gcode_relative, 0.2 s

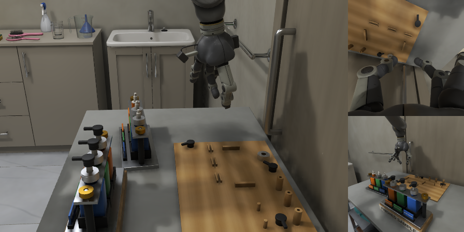R 670 374 180, 14 11 -98, -51 86 2, 43, tips 0 -34 176, 30 125 157, 0 32 178, -30 117 163. Camera 748 -539 537, -20 89 -42, 98 22 0

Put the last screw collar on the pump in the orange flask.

G91 G1 X48.3 Y-7.2 Z-27.9 A-0.7 B-0.4 C5.1 S43.2
